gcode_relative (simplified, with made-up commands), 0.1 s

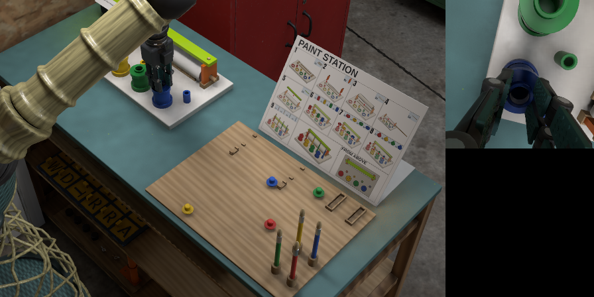R 669 -24 107, 0 -1 -100, 100 6 0, 27. Base. Camera -154 -1259 1407, 44 51 -73, 76 -65 0

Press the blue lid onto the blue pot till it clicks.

G91 G1 X-0.3 Y-0.4 Z0.9 A0.0 B0.0 C0.0 S43.9
